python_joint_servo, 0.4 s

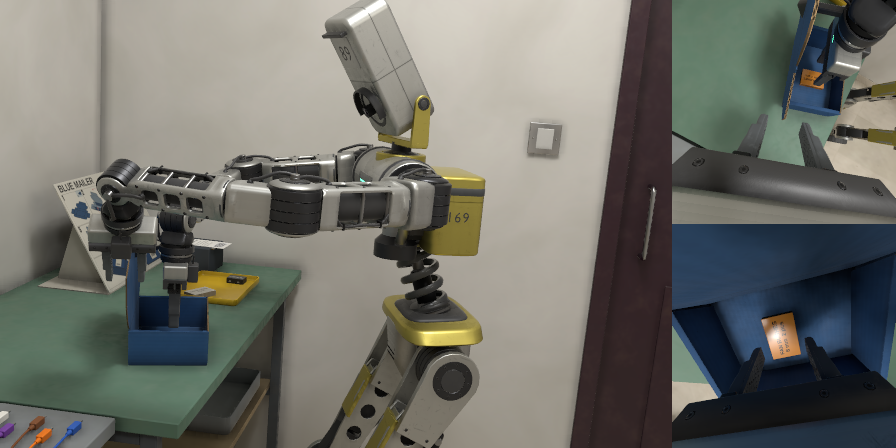R joints 84 10 -98 72 86 -79 64, 490 -9 865, 1 0 -100, 0 -100 0, 57. L joints 91 34 -89 60 117 -80 -67, 574 162 1000, 0 -50 -87, -100 2 -1, 44. Torso joints 410. Base. Camera 457 1539 1376, -18 -96 -19, -98 17 7
right.servo_j([1.458, 0.171, -1.713, 1.265, 1.508, -1.379, 1.112])
right.gripper.move(0.057)
left.servo_j([1.592, 0.596, -1.547, 1.049, 2.043, -1.390, -1.172])
left.gripper.move(0.044)
torso.move(0.410)
base.move(0.000, 0.000, 0.000)

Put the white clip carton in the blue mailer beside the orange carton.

right.servo_j([1.558, 0.455, -1.659, 1.545, 1.559, -1.475, 0.975])
left.servo_j([1.596, 0.597, -1.547, 1.049, 2.043, -1.393, -1.170])
torso.move(0.409)
